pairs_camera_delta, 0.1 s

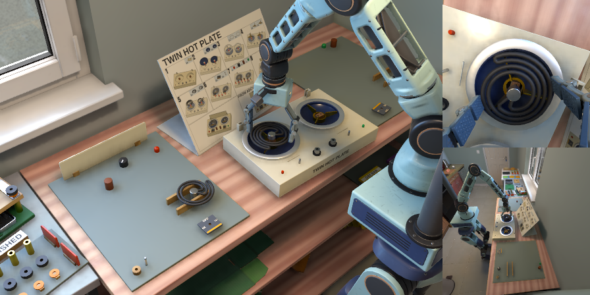R 144 -44 1538, 1 75 66, -93 -24 28, 115. Base. Camera 1085, -1 -75 -67

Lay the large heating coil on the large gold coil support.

position x=+0 y=+6 z=+5 rotation rx=+0.1 ry=+0.0 rz=+0.0 grip=-9
